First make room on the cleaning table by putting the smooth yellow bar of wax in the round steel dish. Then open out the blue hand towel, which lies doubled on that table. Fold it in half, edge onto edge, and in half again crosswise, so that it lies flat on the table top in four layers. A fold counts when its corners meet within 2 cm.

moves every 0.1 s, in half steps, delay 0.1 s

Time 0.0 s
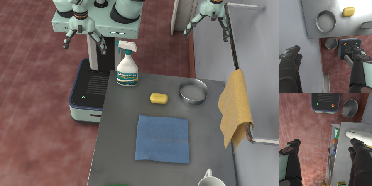C550 R448733516500600500600500492152t500408677i515590678m485590678e397638584 L588712524500600500400500508152t500592677i515409678m485409678e549635604

hold
R500494500 L500494500
R500480500e500482500 L500480500e500482500
R500462500e500464500 L500462500e500464500
R500450500e500454500 L500450500e500454500
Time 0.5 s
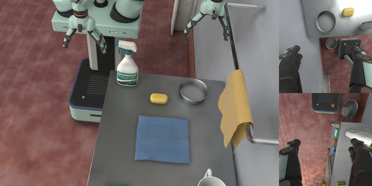C550 R448729516500600500600500492152t500408677i515590678m485590678e397634584 L588708524500600500400500508152t500592677i515409678m485409678e549631604

R499452502e499456502 L499452502e500456500
R500458500e500458500 L500458500e500458500
R500472500e502462496 L500472500e501462498
hold
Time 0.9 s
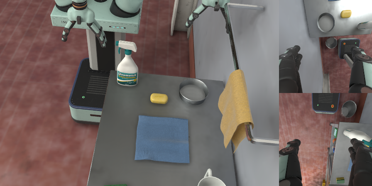C550 R448720516500600500600500492152t500408677i515590678m485590678e397626584 L588699524500600500400500508152t500592677i515409678m485409678e549622604

hold
hold
hold
hold
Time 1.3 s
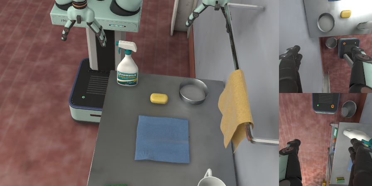C550 R448720516500600500600500492152t500408677i515590678m485590678e397625584 L588699524500600500400500508152t500592677i515409678m485409678e549622604

R491498501 L483518488500488500500t500499500i500501500m500501500
R481498503 L470538474500476500500t500495500i500505500m500505500
R472500503 L459552465500468500500t500492500i500508500m500508500
R469502506 L457554464500464500500t500490500i500510500m500510500
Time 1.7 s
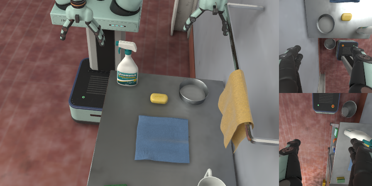C550 R445720517500600500600500492152t500408677i515590678m485590678e395624585 L583706520500600500400500494150t500587677i515415678m485415678e549623601

R465500507 L455556463500464500500t500490500i500510500m500510500
R463498506 L455556463500464500500t500491500i500510500m500510500
R461500505 L455556463498464499500t500493500i500510500m500510500
R461500505 L455556463498464499500t500494500i500511500m500511500
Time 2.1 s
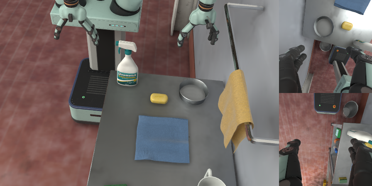C550 R437720518500600500600500492152t500408677i515590678m485590678e390623588 L574718512500600501405500468125t500575677i515427678m485427678e548625594

R460500507 L455556463500464500500t500494500i500511500m500511500
R460500507 L457556464500464500500t500494500i500511500m500511500
R460500507 L456556461498464499500t500493500i500511500m500511500
R460500507 L455556463498462499500t500492500i500511500m500511500
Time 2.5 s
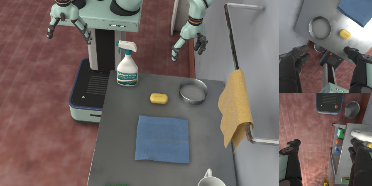C550 R429720519500600500600500492152t500408677i515590678m485590678e385622591 L564730505500600501417501445105t500568677i515440678m485440678e546628585

R462498508 L455556463500464500500t500492500i500504500m500504500
R461500505 L457556464500464500500t500491500i500505500m500505500
R461500505 L456556461498464499500t500491500i500504500m500504500
R460500507 L455556463498464499500t500496500i500500499m500500499
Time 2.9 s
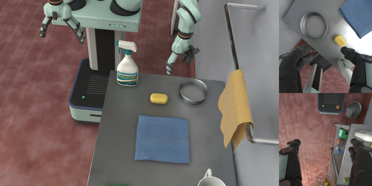C550 R421720520500600500600500492152t500408677i515590678m485590678e381621594 L555742497500600501434501425087t500558677i515448678m485448678e543633575

R462498508 L455554463498464499500t500496500i500506500m500506500
R463500506 L457554464498464499500t500502500i500501500m500501500
R465500505 L457556462500464500500t500498499
R465500505 L457556462500464500500t500498500i500502500m500502500e479534452
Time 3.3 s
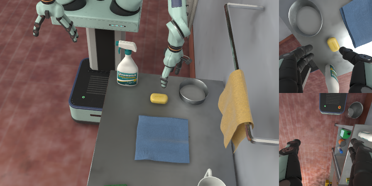C550 R413720522500600500600500492152t500408677i515590678m485590678e377620597 L546753489500600501456501410083t500556677i515450678m485450678e538639565

R470500504 L460552466498466499500t500487499i500509499m500509499e481534457
R479500504 L465544470498470499500t500499500i500499500m500499500
R488500503 L477526483498482499500t500500499i500497500
L492510494t500504500
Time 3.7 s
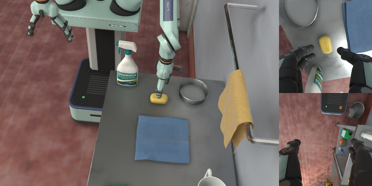C550 R408720522500600500600500492152t500408677i515590678m485590678e375620599 L539762483501600501475501403076t500551676i515452678m485452678e534645557

hold
hold
hold
L500530500502494501500
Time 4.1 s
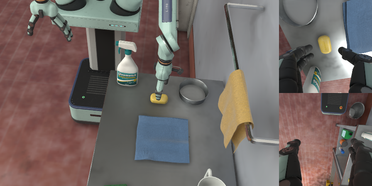C550 R408720522500600500600500492152t500408677i515590678m485590678e375620599 L539763483501600501476501403080t500552676i515450678m485450678e534645557

L501562503502486501500
L503580503500482500500
L503572503499484502500
L500544504499490502500
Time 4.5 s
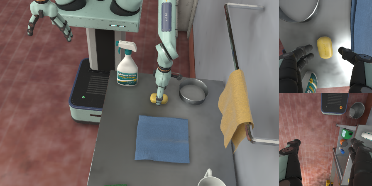C550 R408720522500600500600500492152t500408677i515590678m485590678e375620599 L539777483500600502486502401080t500552676i515450678m485450678e533652552

L501516503
hold
hold
L500500500
L500504500
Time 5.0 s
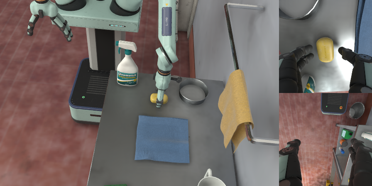C550 R408720522500600500600500492152t500408677i515590678m485590678e375620599 L539779484499600501488501401080t500552676i515450678m485450678e534653551

L500508500
L500510500
L500510500
L500510500
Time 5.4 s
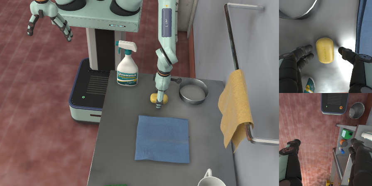C550 R408720522500600500600500492152t500408677i515590678m485590678e375620599 L539781484499600501488501401080t500552676i515450678m485450678e534654550

L500508500
L500508500
L500510500
L500500500
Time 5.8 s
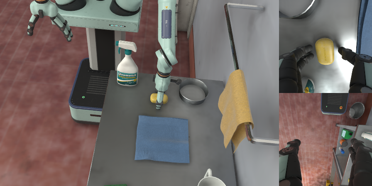C550 R408720523500600500600500492152t500408677i515590678m485590678e375620599 L539782484499600501488501401080t500552676i515450678m485449678e534654550

hold
L500500500
hold
hold
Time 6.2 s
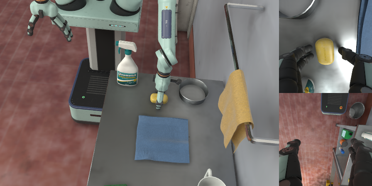C550 R408720522500600500600500492152t500408677i515590678m485590678e375620599 L539782484499600501488501401080t500552676i515450678m485449678e534654550

hold
Lt500497500i500502500m500502500
Lt500494500i500506500m500506500
Lt500491500i500509500m500509500
Lt500489500i500511500m500511500
L501500503t500488500i500512500m500512500
Lt500488500i500512500m500512500
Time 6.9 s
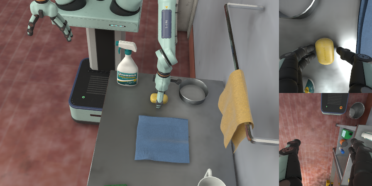C550 R408720522500600500600500492152t500408677i515590678m485590678e375620599 L539782484499600501488501401061t500543677i515459678m485459678e534654550

Lt500498500i500502500m500502500
L500500500t500494498i500504499m500503499
Lt500488497i500507498m500507498
Lt500486497i500510498m500509498
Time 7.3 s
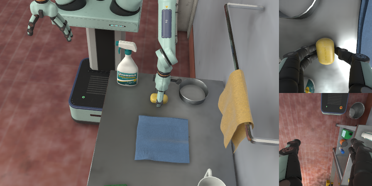C550 R408720522500600500600500492152t500408677i515590678m485590678e375620599 L539782484499600501488501401051t500537676i515464678m485464678e534654550

Lt500486497i500512498m500511498
Lt500486497
Lm500511498
L500498500
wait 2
L500466500
L502434501
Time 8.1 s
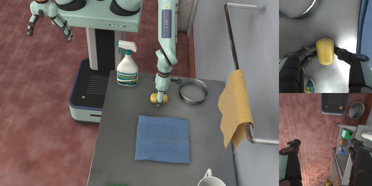C550 R408720522500600500600500492152t500408677i515590678m485590678e375620599 L539781484499600502488502401049t500537676i515465678m485465678e533653551

L512412503500506500500
L527418507500514500500
L552444511500524500500
L573476518500534500500
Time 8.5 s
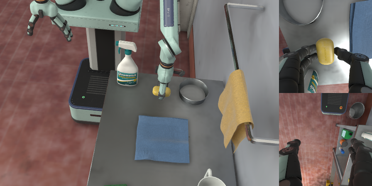C550 R408720522500600500600500492152t500408677i515590678m485590678e375620599 L543765485500600501481501402049t500537676i515465678m485465678e536645558

L583496520500538500500
L583500518500540500500
L582502518500540500500e551510518
L582504518500540500500
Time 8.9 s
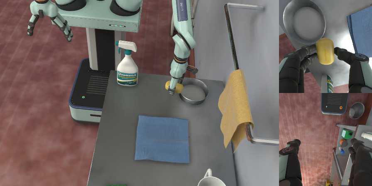C550 R408720522500600500600500492152t500408677i515590678m485590678e375620599 L560763489500600501455501411049t500537676i515465678m485465678e546646562

L585504521500538500500
L581502519498538499500
L575500519498536499500
L563502516498530499500
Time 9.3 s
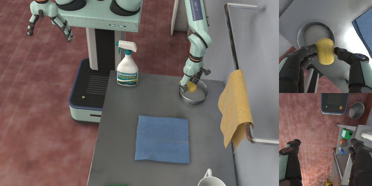C550 R408720522500600500600500492152t500408677i515590678m485590678e375619599 L577764492500600500432500427049t500537676i515465678m485465678e554649565

L540502508500518500500
hold
hold
hold
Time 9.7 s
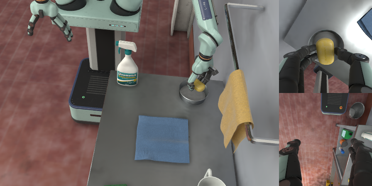C550 R409720522500600500600500492152t500408677i515590678m485590678e375619599 L584765494500600500424500435049t500537676i515465678m485465678e557650566

hold
L498522504
L498544506500502500500
L498558506
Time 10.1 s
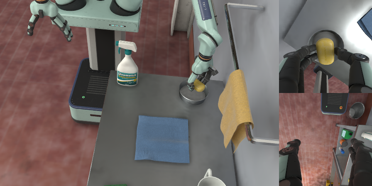C550 R408720522500600500600500492152t500408677i515590678m485590678e375619599 L584767494500600500424500435049t500537676i515465678m485465678e557651565

L497558503
L497550503
L497538501
L500520500
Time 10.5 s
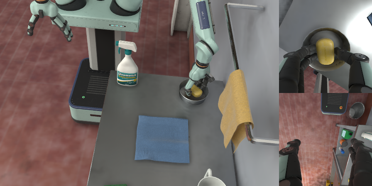C550 R408720522500600500600500492152t500408677i515590678m485590678e375619599 L583779495500600500424500435049t500537676i515465678m485465678e558656561

hold
hold
hold
hold
Lt500490498i500509498m500508499
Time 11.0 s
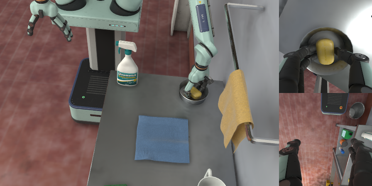C550 R408720522500600500600500492152t500408677i515590678m485590678e375619599 L583780495500600500424500435049t500537676i515465678m485465678e559657561

Lt500497499i500503499m500503499
Lt500501500i500499500m500499500
hold
Li500499500m500499500
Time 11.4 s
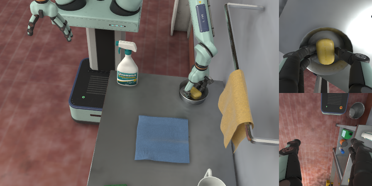C550 R408720522500600500600500492152t500408677i515590678m485590678e375619599 L583780495500600500424500435053t500539677i515463678m485464678e559657561

Lt500500499i500499500m500499500
Lt500502500i500497500m500497500
Lt500505500i500495500m500495500
Li500495500
Lt500502500i500495500
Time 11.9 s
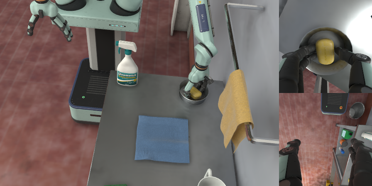C550 R408720522500600500600500492152t500408677i515590678m485590678e375619599 L583780495500600500424500435061t500543676i515459678m485459678e559657561

Lm500499500
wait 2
Li500501500
hold
L500484500i500502500
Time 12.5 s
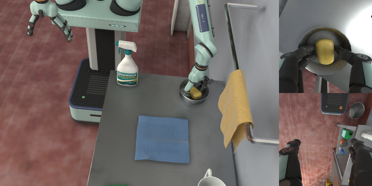C550 R408720522500600500600500492152t500408677i515590678m485590678e375619599 L583780495500600500424500435063t500543676i515457678m485459678e559657561

L500458500
L500432500e497466527
L498416499
L493424482496508498500
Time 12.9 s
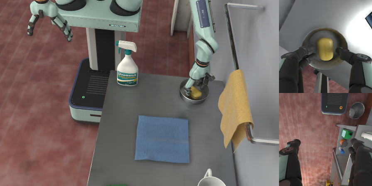C550 R408720522500600500600500492152t500408677i515590678m485590678e375619599 L583771495500600500424500435062t500543676i515458678m485459678e558651566

L479446447493518497500
L469472421492526494500
L463492408491530492500
L463500404489532491500
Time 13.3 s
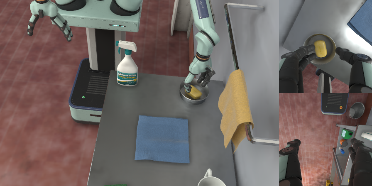C550 R408720522500600500600500492152t500408677i515590678m485590678e375619599 L579761483503600495416500446062t500543676i515458678m485459678e553651562

L461502403486532492500
L463504404486532492500
L463504404486532492500
L463504404486532492500
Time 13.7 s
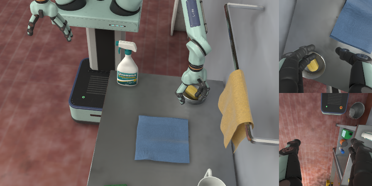C550 R408720522500600500600500492152t500408677i515590678m485590678e375619599 L571761463506599485405501467062t500543676i515458678m485459678e549660552

L463502404486532492500
L463502404486532492500
L463502404486532492500
L465502409485530494500
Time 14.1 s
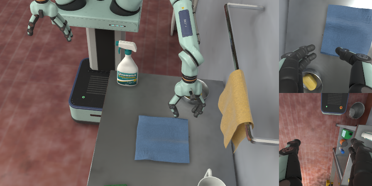C550 R408720522500600500600500492152t500408677i515590678m485590678e375619599 L563762443507597475401505490062t500543676i515458678m485459678e543672543

L468502417487526494500
L479502437489520495500
L488502467
hold
